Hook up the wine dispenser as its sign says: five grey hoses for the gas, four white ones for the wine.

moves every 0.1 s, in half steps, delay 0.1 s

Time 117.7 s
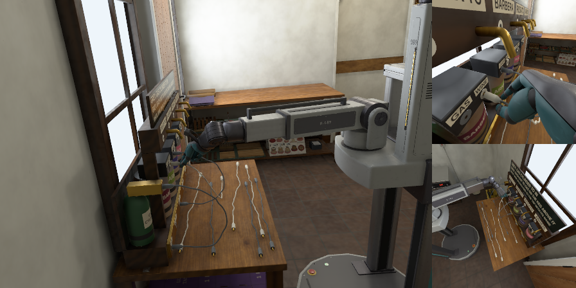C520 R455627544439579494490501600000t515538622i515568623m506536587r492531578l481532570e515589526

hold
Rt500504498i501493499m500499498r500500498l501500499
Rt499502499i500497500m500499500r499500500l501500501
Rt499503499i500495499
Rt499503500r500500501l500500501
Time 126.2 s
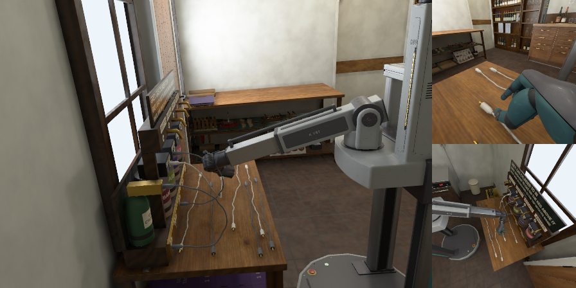C520 R494686637479578559593497537007t514529622i515566623m506536587r492531578l482532570e503640589

R487536540
R488540535
R491538524499498498500
R495532512
R497522505
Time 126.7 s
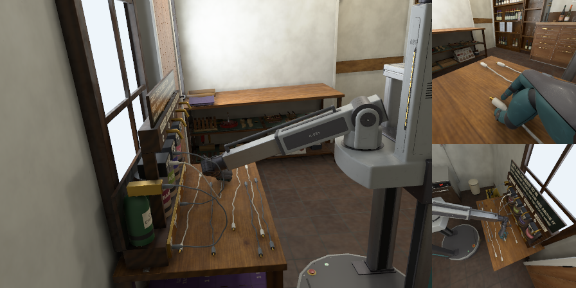C520 R491696645480579558593496538007t514529622i515566623m506536587r492531578l482532570e499649597

R500514503t499499500
R500510503
Rt495497501
Rt494496501
Rt496500501i501497500
Rt496502501i501495499
R500510503
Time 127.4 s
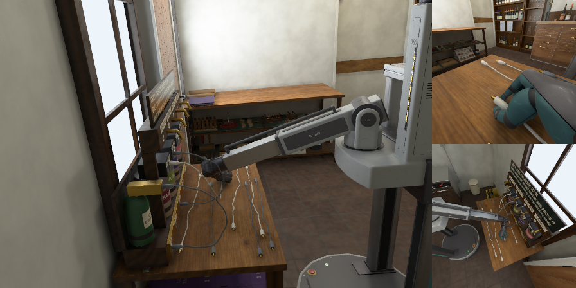C520 R491697645479579558592497538004t519531621i516565623m506536587r492531578l482532570e499651597

R500510503t496503500i500496499
Rt496501499i499502500
Rt496508497i500494499m500499497r500499497l501500498
Rt497515494i502487497m500498496r500499496l501499496
Rt498517494i503485496m500498496r500499496l502499496
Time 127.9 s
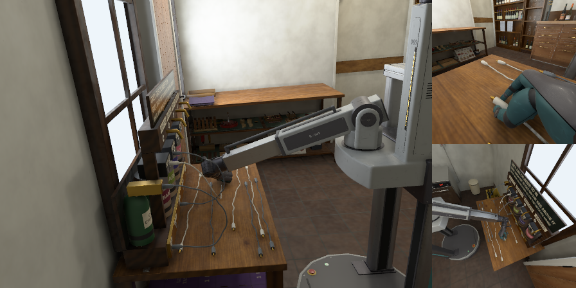C520 R491697645479579558593497538000t519533621i516561622m506536586r492531577l482532569e499651597

Rt498518494i503483495m500498496r500499496l502499496
R500510503i503482494m501498496r500499496l502500496
R500512503m501499496r500499496l501499496
Rm500499496r500499496l501499496
Rm500499496r500499496l500499496
Ri502482495m500499496r500499496
Rm500499496r500499496
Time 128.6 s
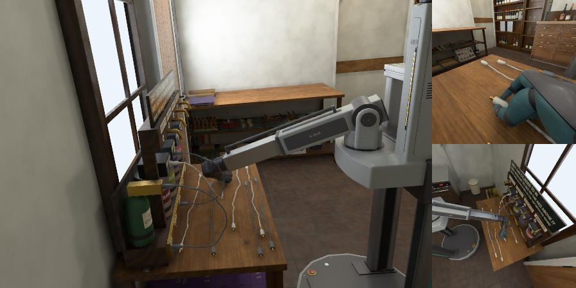C520 R491698645479578558592497538000t520536621i517561622m507533578r492529570l484530560e499651597

Rm500499496r500499496l500501499
hold
Rt498509497i501490498m500500499r500500499
Rt500501500i500499500m500501502r500500501l500499501
Rt500499500i500501500l500499501
Rm500500502
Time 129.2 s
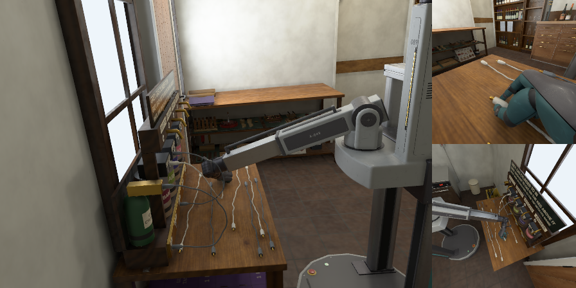C520 R491698645479579558592497538000t520535621i517561622m507532573r492528567l483530558e499651597

Rt499499500i500502500
hold
Rt499496500i499507501
Rt496492501i498511501m500502505r500502505l500501504
R498510504498500501500t494490501i497512501m500503508l500501505
Rt492490501i496514501m500503509r499501504l500502509
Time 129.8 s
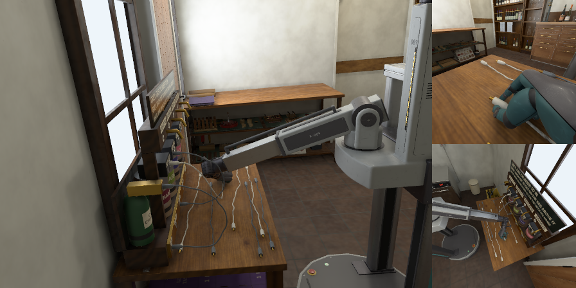C520 R491698645480579558593496538000t521531621i517561622m507532576r492528569l483530559e499651597

Rt491490501i496514500m500502507r499502506
Rt491490501i496514500m499502504r499501503l500501503
Rt491490501i497514500r500501503l500501502
Rt495496502i499508501r500501502l500501504
Rt497505500i500497500m500499498r500500499l500501502
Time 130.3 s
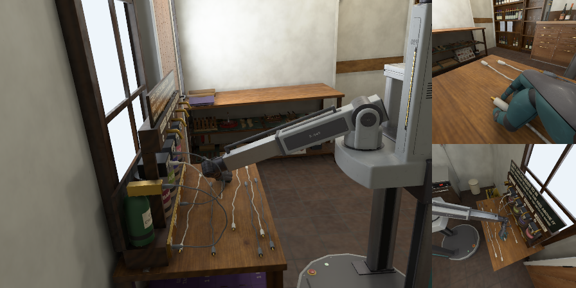C520 R491697646479578558593497538009t518527620i515567622m506536586r491530576l483531567e499651597

Rt499513497i502488498m501498496r500499496l501500498
Rt498517495i502483496m501498496l501499496
R500506494i502483496m500498496r500499496l501499496
R504490480t500509497i502484496m500498496r500499496l501499496
R509468465497500500500i501485496m500499496r500499496l501500496
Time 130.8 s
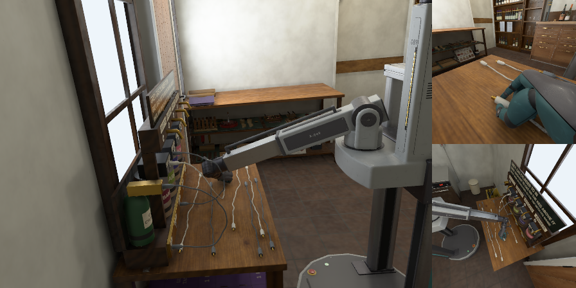C520 R492697645479579558593496538000t517537618i517564622m507534582r492530574l483531565e499651597

R517448453493500498500t501505499i500492498m500499496r500499496l501500496
R519444452492498497500t501501500i499498500m500499496r500499496l501500496
R514454461492496497500t502504499i500497500m500499496r500499496
R507472475495498497500t502506498i501494499m500499496r500499496l500500497
R504488489t501504499i501496499m500499496r500500496
